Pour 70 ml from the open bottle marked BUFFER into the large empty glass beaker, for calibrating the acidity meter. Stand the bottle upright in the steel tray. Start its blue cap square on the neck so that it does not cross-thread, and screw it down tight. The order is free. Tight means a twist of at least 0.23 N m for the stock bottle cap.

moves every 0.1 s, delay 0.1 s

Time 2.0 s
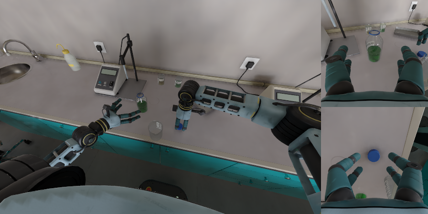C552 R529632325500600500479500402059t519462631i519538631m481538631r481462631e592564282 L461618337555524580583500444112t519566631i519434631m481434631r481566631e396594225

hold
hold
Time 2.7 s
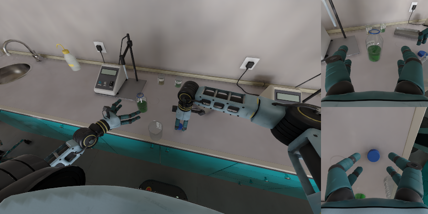C552 R529632325500600500479500402059t519462631i519538631m481538631r481462631e592564282 L461619336555524580583500444112t519566631i519434631m481434631r481566631e395594225

R501499498
hold
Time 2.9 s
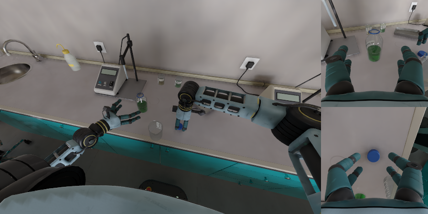C552 R529632325500600500479500402059t519462631i519538631m481538631r481462631e592564282 L461619336555524580583500444112t519566631i519434631m481434631r481566631e395594225

hold
R500510499t500505500i500495500m500495500r500505500 L506504508t500493500i500507500m500507500r500493500
R501520499 L513509517t500488500i500512500m500512500r500488500
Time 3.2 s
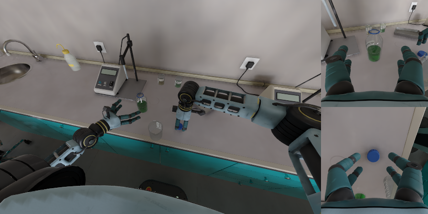C552 R529632325500600500479500402058t519463631i519537631m481537631r481463631e592565282 L461619337555524580583500444112t519565631i519435631m481435631r481565631e396594225

R501526499t500505500i500495500m500495500r500505500 L519514526t500489500i500512500m500512500r500488500
R501525500i500496500m500496500r500504500 L522516529t500495501i500509502m500509502r500491502
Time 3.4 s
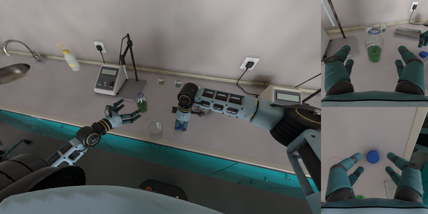C552 R529636325500600500479500402051t519467631i519534631m481534631r481466631e591566282 L464621341555524580583500444095t519555631i519444631m481444631r481556631e399599229

R500520500t500507499i500489498m500489498r500511498 L522516530t500498500i500503500m500503500r500497500
R500515499t500503499i500496499m500496499r500504499 L522516529t500493501i500509501m500509501r500491501
